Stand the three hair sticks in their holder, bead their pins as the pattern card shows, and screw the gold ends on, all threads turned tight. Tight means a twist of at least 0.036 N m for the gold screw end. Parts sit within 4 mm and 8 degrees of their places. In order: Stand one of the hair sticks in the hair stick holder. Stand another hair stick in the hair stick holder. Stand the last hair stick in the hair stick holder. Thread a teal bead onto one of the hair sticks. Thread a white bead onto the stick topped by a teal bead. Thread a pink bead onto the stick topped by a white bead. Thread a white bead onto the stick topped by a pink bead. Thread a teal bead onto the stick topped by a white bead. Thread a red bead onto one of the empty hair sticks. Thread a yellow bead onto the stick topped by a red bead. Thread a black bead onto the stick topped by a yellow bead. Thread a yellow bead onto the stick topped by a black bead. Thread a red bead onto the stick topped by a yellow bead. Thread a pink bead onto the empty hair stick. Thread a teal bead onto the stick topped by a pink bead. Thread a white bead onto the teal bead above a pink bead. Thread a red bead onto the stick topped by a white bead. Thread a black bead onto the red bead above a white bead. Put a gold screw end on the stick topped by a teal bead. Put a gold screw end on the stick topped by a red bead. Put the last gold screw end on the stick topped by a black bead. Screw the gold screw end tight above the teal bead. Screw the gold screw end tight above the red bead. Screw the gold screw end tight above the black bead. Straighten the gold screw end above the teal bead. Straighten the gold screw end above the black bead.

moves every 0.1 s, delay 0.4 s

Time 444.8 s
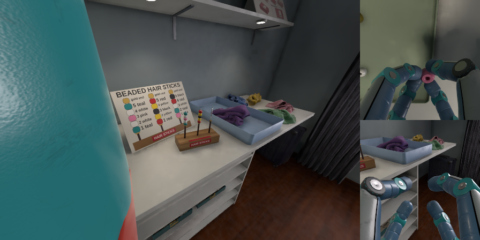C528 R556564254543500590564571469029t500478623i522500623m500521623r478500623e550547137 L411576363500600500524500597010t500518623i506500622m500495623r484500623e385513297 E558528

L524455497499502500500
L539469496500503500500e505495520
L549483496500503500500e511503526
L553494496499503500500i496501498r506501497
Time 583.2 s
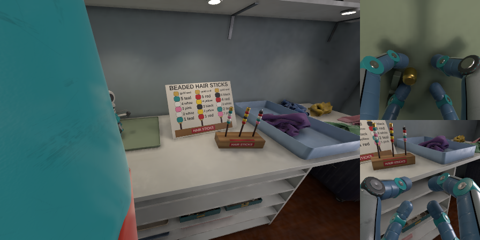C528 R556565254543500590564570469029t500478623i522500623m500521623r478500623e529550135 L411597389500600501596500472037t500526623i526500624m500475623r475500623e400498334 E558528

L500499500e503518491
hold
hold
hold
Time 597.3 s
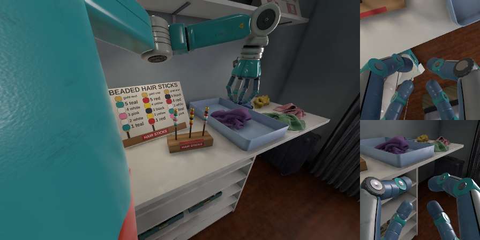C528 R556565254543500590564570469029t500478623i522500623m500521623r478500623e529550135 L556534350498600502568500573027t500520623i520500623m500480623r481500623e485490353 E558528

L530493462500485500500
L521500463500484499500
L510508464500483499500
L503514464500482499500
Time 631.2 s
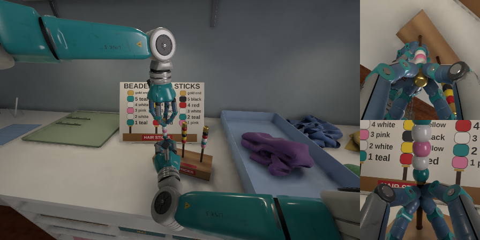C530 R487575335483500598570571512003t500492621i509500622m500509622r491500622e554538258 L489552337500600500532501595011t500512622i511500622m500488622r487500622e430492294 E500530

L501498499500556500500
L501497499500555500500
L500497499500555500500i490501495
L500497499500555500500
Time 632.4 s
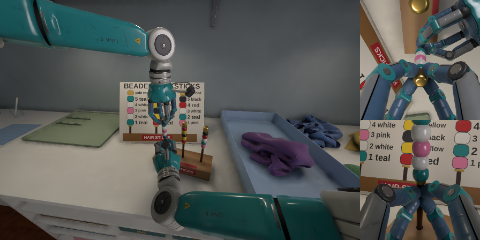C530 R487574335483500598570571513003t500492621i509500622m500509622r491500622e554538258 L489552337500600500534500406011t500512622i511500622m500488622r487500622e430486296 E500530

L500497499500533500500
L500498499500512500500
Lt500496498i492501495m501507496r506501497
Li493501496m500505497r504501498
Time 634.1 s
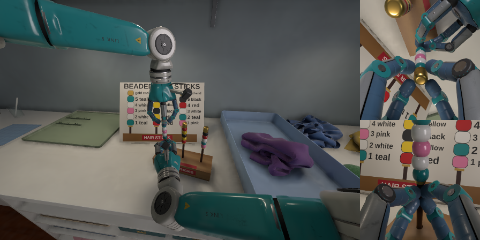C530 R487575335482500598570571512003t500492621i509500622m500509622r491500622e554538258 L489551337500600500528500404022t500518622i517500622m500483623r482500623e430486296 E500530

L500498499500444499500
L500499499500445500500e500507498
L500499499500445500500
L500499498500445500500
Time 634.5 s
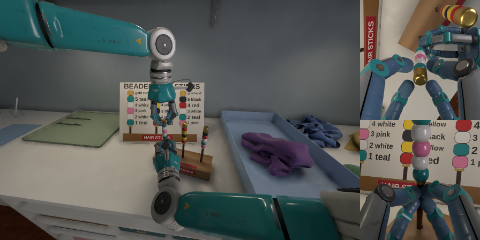C530 R487575335483500598570571512003t500492621i509500622m500509622r491500622e554538258 L489551337500600500589500455026t500520623i519500623m500481623r481500623e430487295 E500530

L500498499501445500500
L500499499501444500500
L500498499500444500500
L500499499500445500500
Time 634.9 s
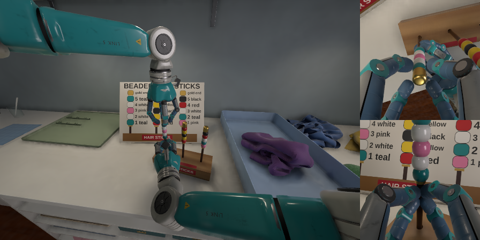C530 R487575335483500598570571512003t500492621i509500622m500509622r491500622e554538258 L489551337500600500594500535026t500520623i519500623m500480624r481500623e430489295 E500530

L500499499500444500500e501509497
Rt500518488r530499474 L500499499500445500500
L500499499501444500500
L500499499501444500500
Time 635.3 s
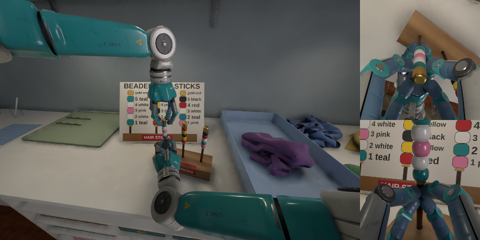C530 R487575335483500598570571512003t500492621i509500622m500509622r491500622e554538258 L489551337500600500538500592026t500520623i519500623m500480624r481500623e430491295 E500530

L500498499500445500500
L500498499500445500500
L500499499500445500500
L500499499500444500500
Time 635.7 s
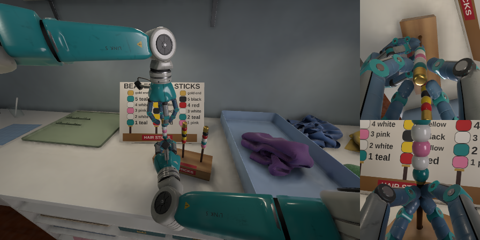C530 R487575335482500598570571512003t500492621i509500622m500509622r491500622e554538258 L489551337500600500458500591026t500520623i519500623m500480624r481500623e431494294 E500530

L500498499501445500500
L500498499501448500500e502511496
L500499499500468500500
L500499499500488500500
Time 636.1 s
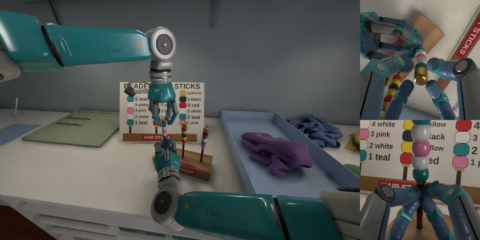C530 R487575335483500598570571512003t500492621i509500622m500509622r491500622e554538258 L489551337500600499405500532026t500520623i519500623m500480624r481500623e431496293 E500530

hold
hold
hold
hold
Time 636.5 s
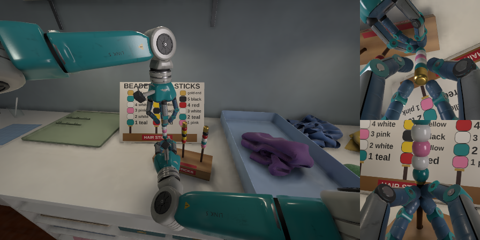C530 R487575335482500598570571512003t500492621i509500622m500509622r491500622e554538258 L489551337500600499404500473026t500520623i520500623m500480624r481500623e432500292 E500530

L500499499t500494500i495500500m500506500r504500501
hold
L500500499t500494500i494500500m500506500r505500500
L500499499500504500500t500497499i496500499m500504499r504500499
Rt500517488i471499476m500471476 L500499499500523500500t500494497i491500496m500509496r509500496
Rt500514492i475499482m500475482r526499480 L500498499500543500500t500499500i499500500m500501500r502500500
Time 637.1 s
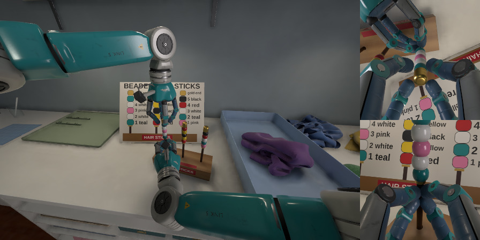C530 R487575335483500598570571512003t500492621i509500622m500509622r491500622e554538258 L489551337500600500404500472021t500517624i518500623m500483624r482500623e432500292 E500530

Rt500510494i479499485m500479486r522499484 L500498499500553500500m500501500r502500500
Rt500509495i482499487m500481488r520499486 L500498500500555500500
Rt500505498i487499492m500487493r514499491 L500498499500556500500
Rt500500501i494499496m500494497r508499495 L500498499500555500500t500499499m500501499
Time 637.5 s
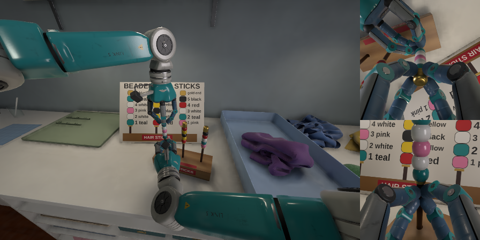C530 R487575335483500598570571512003t500492621i509500622m500509622r491500622e554538258 L489551337500600500400500495012t500513623i512500622m500487623r487500623e432499292 E500530

Ri494499496r507499495 L500498499500555500500
Rt500502499i492499496m500492496r509499495 L501498499500556500500t500498499m500501499
Rt500504498i491499495m500491495r511499494 L501498499500555500500r502500499
Ri489499494m500490494r512499493 L500498499500555500500
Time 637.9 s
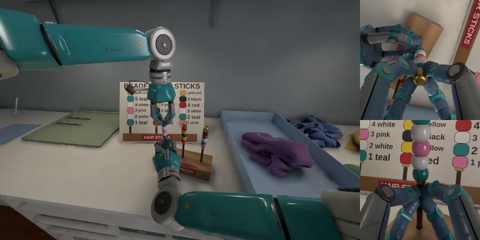C530 R487575335483500598570571513004t500492622i510500622m500509622r490500622e554538258 L489551337500600500427500569013t500514624i514500623m500487624r486500624e431496293 E500530

Rt500505497i488499493m500488493r513499492 L500498499500556501500
Rt500506497i487499493m500487493r514499491 L500498499500556501500t500497499i499500500
Rt500506496i486499491m500486491r516499490 L501498499500556500500i498500499r502500499
Rt500507496i484499491m500484491r517499489 L500499499500556500500
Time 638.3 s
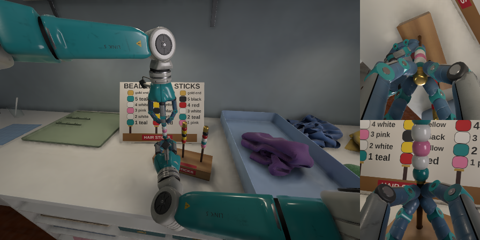C530 R487575335483500598570571512005t500491622i510500622m500510623r490500622e554538258 L489551337500600500501500600013t500514624i514500624m500487623r487500623e430493294 E500530

Rt500508496i483499490m500483490r518499489 L500498499500555500500
Rt500509495i482499489m500482489r519499487 L500498499500556500500m500502500e499499500
Ri481499488m500481488r520499487 L500498499500556500500
Rt500510494i480499487m500480487r521499486 L500498499500555501500t500498499i497500499
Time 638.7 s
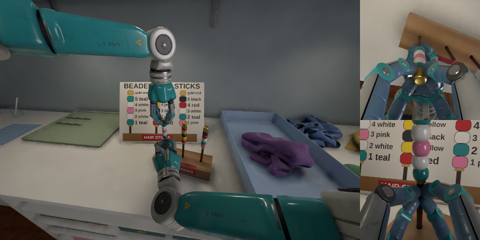C530 R487575335483500598570571512004t500491621i510500622m500509622r490500622e554538258 L489551337500600500574500567013t500513624i514500624m500487623r487500623e430490295 E500530

Rt500513492i480500486m500478485 L500498499500555501500t500498498m500502499
Rt500513491i478500485m500477484r522500485 L501498499499555500500
L500498499499556500500
Rt500515490i476500483m500475482r524500483 L500498499500556500500m500503499
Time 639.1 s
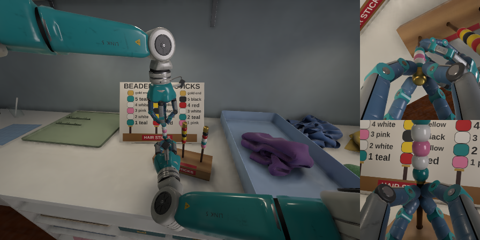C530 R487575335483500598570571512004t500492622i510500622m500509623r490500622e554538258 L489551337500600501600500491013t500513623i514500624m500487624r487500623e430489295 E500530

Ri476500482m500474481r524500482 L500498499500555500500i497500498
Rt500516489i475500481m500473480r525500481 L500498499500555500500
Rt500517489i474500480m500473479r526500480 L500498500500556500500
Rt500518488i473500479m500472478r527500479 L500498500500555500500t500498500i497500499
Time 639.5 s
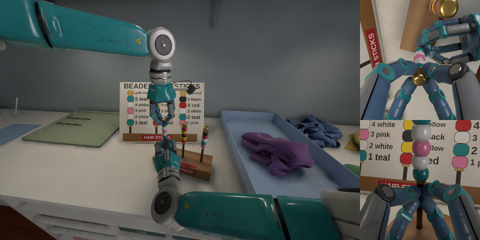C530 R487575335483500598570571512004t500492621i510500622m500509622r490500622e554538258 L489551337500600500561500421013t500513623i513500624m500487624r487500623e430487295 E500530

Rt500518487i472500477m500471476r528500477 L500498499500555500500m500503498
Rt500519486i471500476m500470475r529500476 L500498499500552501500
L500498499500533501500
L501498499500512500500i496500498
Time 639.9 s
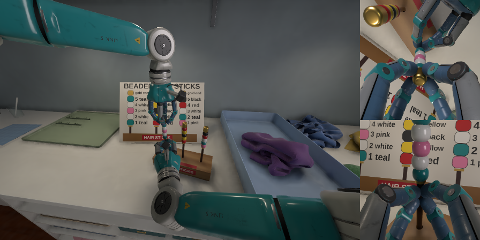C530 R487575335483500598570571512003t500492621i510500622m500509622r490500622e554538258 L489552337500600500484500401012t500513623i513500623m500487624r487500623e430485296 E500530

hold
Lr503500499
Lt500502499i501500499m500499499r498500500
Lt500506499i505500499m500495499r494500500
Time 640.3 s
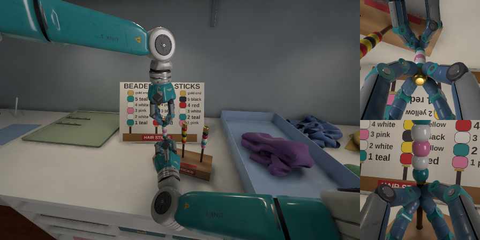C530 R487575335483500598570571512003t500492621i510500622m500509622r490500622e554538258 L489551337500600500431500428012t500513623i513500623m500487623r487500623e430484296 E500530

L500497499500496500500t500507499i506500499m500494499r493500500
L500497499500477500500i506500500m500494500
L500498499500457500500t500502501i504500501m500496501r497500500e500505499
L499499499500447500500m500498501r499500500
L499499499500445500500
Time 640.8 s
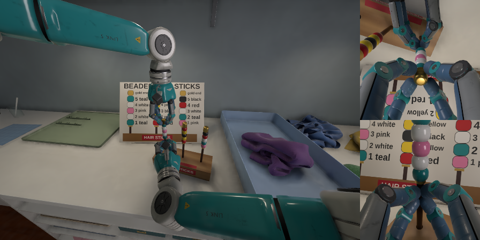C530 R487575335482500598570571512003t500492621i510500622m500509622r490500622e554538258 L489551337500600500431500427018t500516622i515500622m500485622r484500623e430484296 E500530

L500499499501444500500
L500499499501445500500
L500499499500445499500
L500499499500444499500
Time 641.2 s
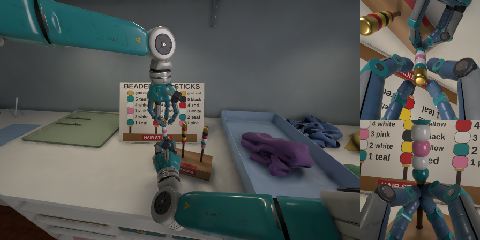C530 R487575335482500598570571512003t500492621i510500622m500509622r490500622e554538258 L489551337500600500487500401026t500520623i520500623m500480623r480500623e430485296 E500530

L500499499500445500500
L500498499500445500500
L500498499500444500500e500508498
L500498499501444500500
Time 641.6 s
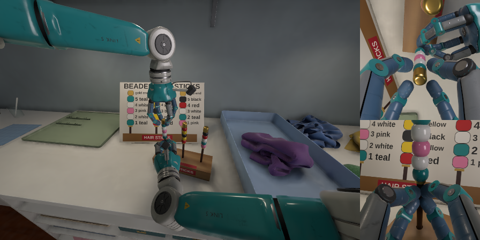C530 R487575335482500598570571512003t500492621i510500622m500509622r490500622e554538258 L489551337500600500564500423026t500520623i520500623m500480623r480500623e430486296 E500530

L500499499501445500500
L500499499500444500500
L500499499500445500500
L500498499500444500500
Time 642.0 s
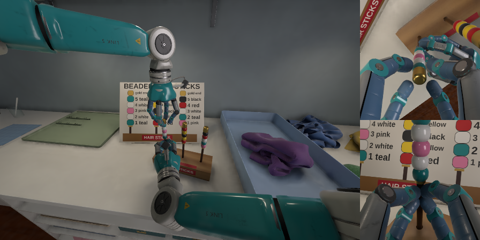C530 R487575335482500598570571512003t500492621i510500622m500509622r490500622e554538258 L489551337500600500600500494026t500520623i520500623m500480623r480500623e430488295 E500530

L500498499500444500500
L500499499501445500500
L500499499501445500500
L500498499500445500500
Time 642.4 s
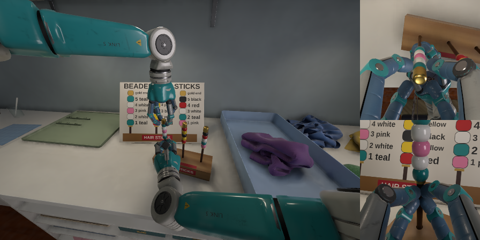C530 R487575335483500598570571512003t500492621i510500622m500509622r490500622e554538258 L489551337500600500572500569026t500520623i520500623m500480623r480500623e430490295 E500530

L500499499500445500500
L500499499500445500500e501509497
L500499499500444500500
L500499499501444500500
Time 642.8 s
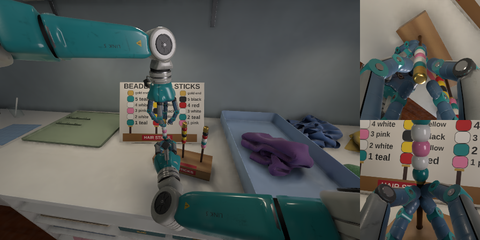C530 R487575335483500598570571512003t500492621i510500622m500509622r490500622e554538258 L489551337500600500498500600026t500520623i520500623m500480623r480500623e430492294 E500530

L500498499501444500500
L500498499500444500500
L500499499500444500500
L500499499500448500500
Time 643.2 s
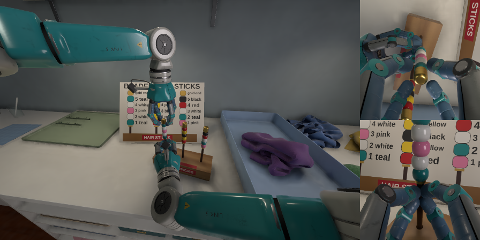C530 R487575335482500598570571512003t500492621i510500622m500509622r490500622e554538258 L489551337500600499426500567026t500520623i520500623m500480623r480500623e431495293 E500530

L500499499501467500500
hold
L500498499500498500500
hold
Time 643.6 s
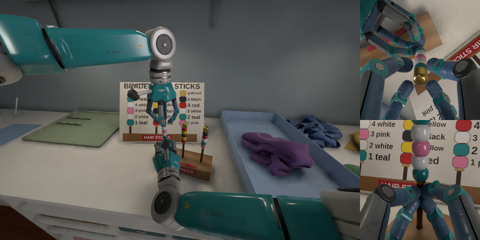C530 R487575335483500598570571512003t500492621i510500622m500509622r490500622e554538258 L489551337500600499400500491026t500520623i520500623m500480623r480500623e431497292 E500530

Lt500495500i496500500m500504500r504500500
L501499499r505500500
Lt500494500i495500500m500505500r505500500
Li495500500m500505500r505500500
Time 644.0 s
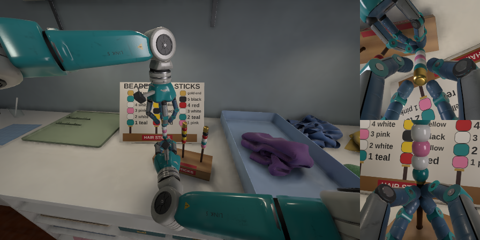C530 R487575335483500598570571512003t500492621i510500622m500509622r490500622e554538258 L489551337500600500404500472026t500520623i520500623m500480623r480500623e431499292 E500530

L500499499500504500500t500497499i497500499m500503499r504500499
L500499499500523500500t500494497i492500496m500508496r509500496
L500499499500544500500t500495497i494500497m500506497r507500496
L500498499500553500500t500497498i496500498m500504498r505500497
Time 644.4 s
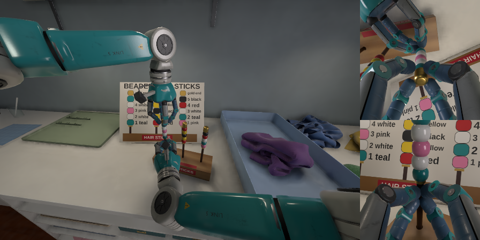C530 R487575335483500598570571512003t500492621i510500622m500509622r490500622e554538258 L489551337500600500404500472017t500514623i516500623m500484623r484500623e432499292 E500530

L500498499500555500500t500496498i496500498m500505498r505500497e498496501
L500498500500555500500i495500498r506500497
L500498500500556500500t500495498i494500497m500507497r508500497
L500497499500556500500t500494497i493500496m500508496r508500496
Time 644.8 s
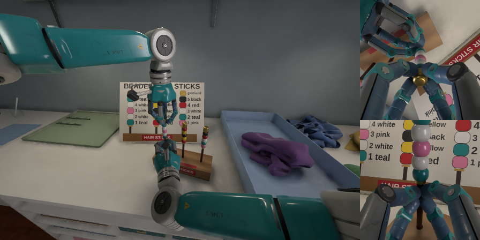C530 R487575335483500598570571512003t500492621i510500622m500509622r490500622e554538258 L489552337500600500401500515012t500512623i512500622m500487622r487500622e431497293 E500530

L500498499500556500500
L500498499500555500500r508500496
L500497499500556500500
L500497499500556500500
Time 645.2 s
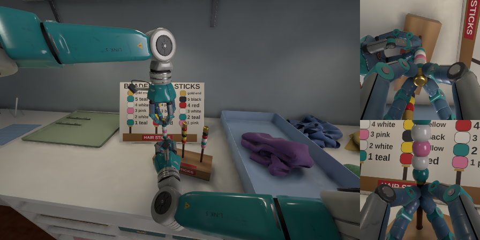C530 R487575335483500598570571512003t500492621i510500622m500509622r490500622e554538258 L489552337500600500444500583011t500512623i512500622m500487622r487500622e431495293 E500530

L501497499500556500500
L501497499500556501500
L500498499500555501500
L500498499500556500500t500497498i496500498m500504498r504500498
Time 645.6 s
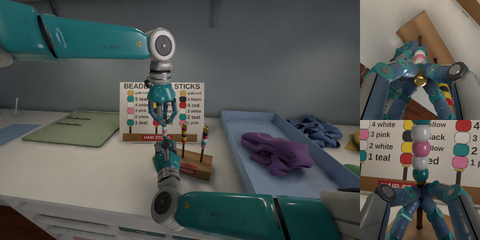C530 R487575335483500598570571512003t500492621i509500622m500509622r490500622e554538258 L489552337500600500522500598011t500512622i512500621m500487622r487500622e430492294 E500530

L500497500500555500500e499499500
L500497499500555500500r505500498
L500498499499556500500
L500497499500556500500
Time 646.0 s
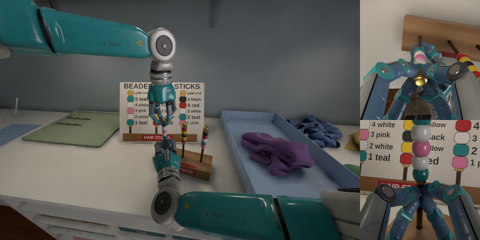C530 R487575335483500598570571512003t500492621i509500622m500509622r490500622e554538258 L489552337499600500587500550011t500512622i512500621m500487622r487500622e430489295 E500530

L500498499500556500500
L500497499500555500500
L500497499500556501500
L500497500500556501500
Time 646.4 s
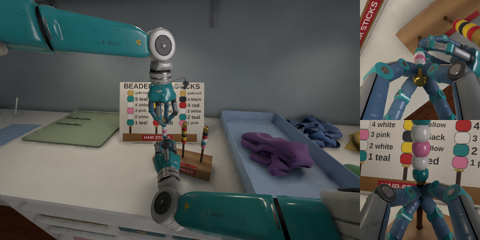C530 R487575335483500598570571512003t500492621i509500622m500509622r490500622e554538258 L489552337500600500595500470012t500512622i512500621m500487622r487500623e430488295 E500530

L500498499500555500500
L500498499500555500500
L500498499500556500500
Rt500514491i477500484m500477484r523500484 L500498500500556500500
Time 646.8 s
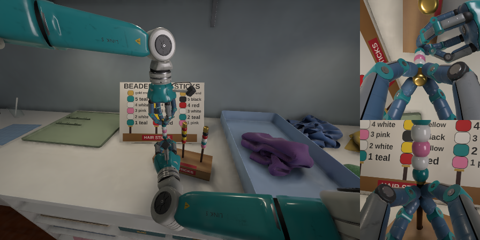C530 R487575335483500598570571512003t500492621i509500622m500509622r490500622e554538258 L489552337500600500543500410012t500512622i513500622m500487622r487500623e430486296 E500530

Rt500515490i476500482m500475482r524500482 L500498499500552500500
Rt500516489i475500480m500474480r525500480 L500498499500533501500
Rt500518487i472500477m500471477r528500477 L500498499500513501500
Lt500497499i495500498m500506497r506500497
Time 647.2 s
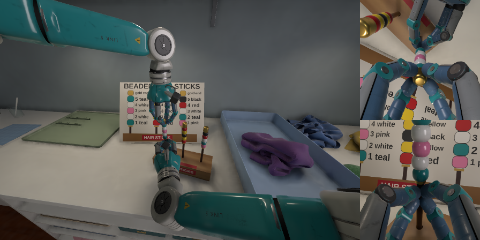C530 R487575335483500598570571512003t500492621i509500622m500509622r490500622e554538258 L489552337500600500464500407012t500512622i513500622m500486622r487500623e430485296 E500530

Rt500519486i471500476m500470476r529500476 Lt500496498i494500497m500508496r507500496
Lt500497499i495500498m500506497r506500497
Rt500517488i474500479m500473479r527500479 Lt500499499i498500499m500502499r502500499
Rt500516489i475500481m500474481r525500481 L500497499500497500500t500501500i501500500m500499500r499500500
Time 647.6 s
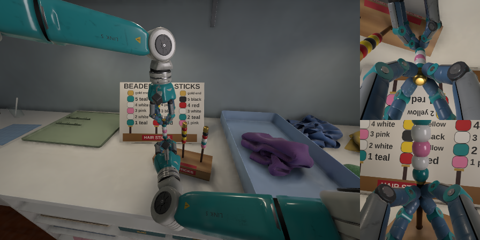C530 R487575335483500598570571512003t500492621i509500622m500509622r490500622e554538258 L489551337500600500430500428012t500512622i513500622m500486622r487500623e430484296 E500530

L500497499500478499500t500502500i502500500m500497500r498500500
Rm500474480 L500498499500458499500t500503500i504500500m500496500r497500500
L500499499500448500500t500503500r497500500e500506499
L500499499500446500500i502500500r497500500
L500499499500445500500t500503500i502500500r497500500
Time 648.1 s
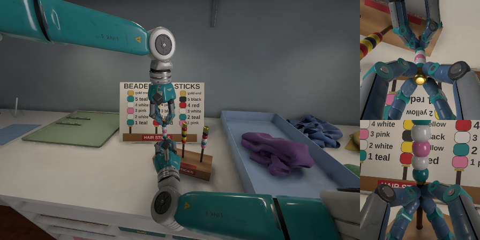C530 R487575335483500598570571512003t500492621i509500622m500509622r490500622e554538258 L489551337500600500434500425014t500514622i514500622m500486622r486500623e430484296 E500530

L500498500501446500500i502500501m500498501
L500499499501446500500i503500501r498500500
L500499498500446500500
L500499499500445499500t500501501
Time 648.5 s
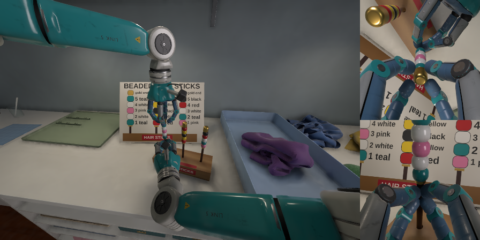C530 R487575335482500598570571512003t500492621i509500622m500509622r490500622e554538258 L489551337500600500505500400021t500517623i517500622m500482622r483500623e430485296 E500530

L500498499500449500500
L500498499500468500500
L500498499500488500500
hold
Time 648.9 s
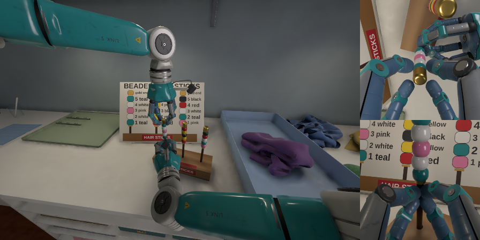C530 R487575335483500598570571512003t500492621i509500622m500509622r490500622e554538258 L489551337500600500575500434024t500519622i519500623m500481623r481500623e430486296 E500530

hold
L500499499t500495499i497500500m500504500r503500500
L500500499t500494499i496500500m500505500r504500500
Lt500495500m500505500r504500500
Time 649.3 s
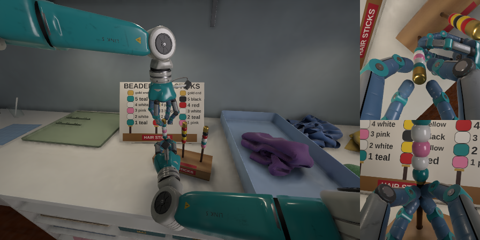C530 R487575335483500598570571512003t500492621i509500622m500509622r490500622e554538258 L489551337500600500595500468025t500520623i519500623m500481623r480500623e430487295 E500530

L500499499501504500500t500497500i496500500m500504500r504500500
L500498499501523500500t500499500i499500500m500502499r502500500
L500498499500544500500t500496498i494500497m500507496r507500497
L500498499499554500500t500493496i490500495m500511494r510500495
L500498500500556500500
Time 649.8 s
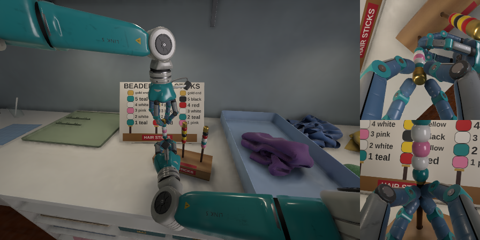C530 R487575335483500598570571512003t500492621i509500622m500509622r490500622e554538258 L489551337500600500595500468016t500514623i516500623m500485623r483500623e430487295 E500530

L500498500500556500500t500494497r507500496
L500498499500556500500i493500497m500509496e501501500
L501498499500556500500
Rt500513492i479500485m500478485r521500485 L500498499500556500500r507500497
